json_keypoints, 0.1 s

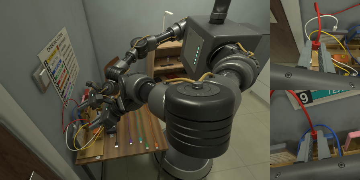R 736 169 190, 86 14 -48, 16 -99 0, 11. L 601 349 270, 79 10 -61, 4 -99 -11, 15. Base. Camera 405 686 728, 4 -77 -63, -100 -2 -4
{"right": {"points": [632.2, 151.7, 247.6, 733.2, 184.2, 189.5, 738.3, 153.8, 189.5]}, "left": {"points": [506.0, 336.9, 342.3, 601.4, 331.8, 267.8, 600.1, 366.3, 271.7]}, "base": [0.0, 0.0, 0.000]}

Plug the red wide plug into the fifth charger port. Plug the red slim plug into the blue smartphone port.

{"right": {"points": [634.7, 151.2, 236.3, 735.6, 178.4, 176.5, 738.9, 158.7, 176.5]}, "left": {"points": [508.1, 337.7, 341.3, 603.1, 339.9, 267.3, 602.3, 359.7, 269.6]}, "base": [0.0, 0.0, 0.001]}
